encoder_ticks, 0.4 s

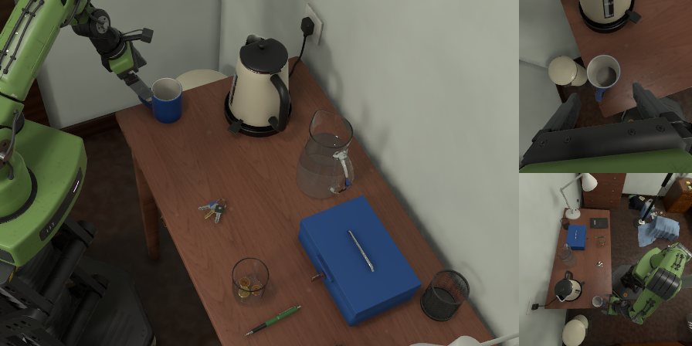R joints -81 57 21 102 40 3 -132, 109 467 149, 37 25 -89, 55 -83 0, 94. Torso joints 302. Camera 658 -543 1409, -13 56 -82, 94 32 7
1122,2700,2285,3212,2497,2087,545,94,302

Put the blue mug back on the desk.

1150,2635,2303,3210,2467,2182,508,94,302
